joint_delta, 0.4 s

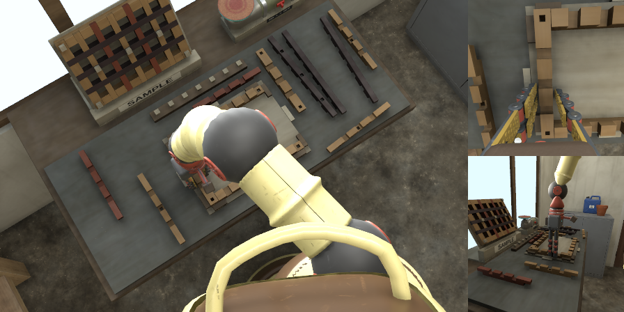R joints -36 29 44 89 0 18 12, 442 294 53, 0 0 -100, 41 -91 0, 32. Torso joints 410. Camera 73 235 1479, 28 -3 -96, -15 -99 -1

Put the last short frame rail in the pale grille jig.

R573465483516501536425504
